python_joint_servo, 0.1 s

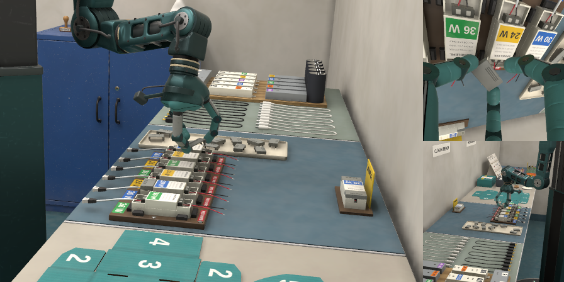R joints 64 -4 108 -20 -98 -103, 216 -244 88, 30 18 -94, 75 56 34, 40, tips 0 -30 152, 21 12 150, -28 16 152. Torso joints 828. Base. Camera -401 -1351 462, 49 82 -28, 86 -50 5
arm.servo_j([1.111, -0.070, 1.886, -0.341, -1.716, -1.799])
arm.gripper.move(0.040)
arm.move_thumb(0.000, -0.030, 0.152)
arm.move_index(0.021, 0.012, 0.150)
arm.move_middle(-0.028, 0.016, 0.152)
torso.move(0.828)
base.move(0.000, 0.000, 0.000)

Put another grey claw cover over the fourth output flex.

arm.servo_j([1.163, -0.079, 1.881, -0.413, -1.568, -2.178])
arm.gripper.move(0.026)
arm.move_thumb(0.000, -0.025, 0.151)
arm.move_index(0.020, 0.012, 0.150)
arm.move_middle(-0.020, 0.012, 0.150)
